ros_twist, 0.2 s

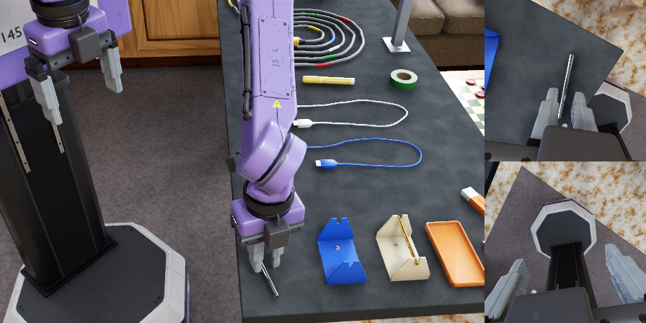R 289 -54 248, 0 0 -100, 0 -100 0, 94. L 566 28 33, 0 0 -100, -49 -87 0, 19. Camera 847 -355 655, -48 57 -67, 76 65 1

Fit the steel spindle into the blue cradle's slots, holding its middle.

right_twist: {linear: {x: 0.000, y: 0.000, z: 0.000}, angular: {x: 0.00, y: 0.00, z: 0.00}}
right_gripper: {position: 0.094}
left_twist: {linear: {x: 0.007, y: -0.005, z: -0.051}, angular: {x: 0.00, y: 0.00, z: 0.00}}
left_gripper: {position: 0.019}
